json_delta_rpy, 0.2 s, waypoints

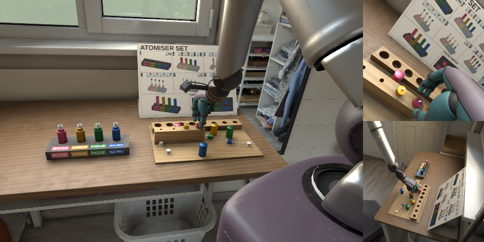R 577 -96 83, 5 -1 -100, 96 -26 6, 30, tips 15 24 125, 24 69 126, 6 69 125, -10 40 66, -21 39 59. Camera -31 339 479, 76 -45 -47, -48 -87 7

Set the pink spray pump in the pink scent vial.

{"arm": {"position": {"x": -0.2, "y": 0.5, "z": -10.4}, "rotation": {"roll": 0.0, "pitch": -0.1, "yaw": 0.0}, "thumb": {"thumb_x": 0.2, "thumb_y": -0.6, "thumb_z": 0.2}, "index": {"index_x": 0.0, "index_y": -0.1, "index_z": 0.0}, "middle": {"middle_x": 0.0, "middle_y": -0.1, "middle_z": 0.0}, "ring": {"ring_x": -0.1, "ring_y": -0.1, "ring_z": -0.6}, "little": {"little_x": 0.4, "little_y": 0.1, "little_z": -0.6}}}
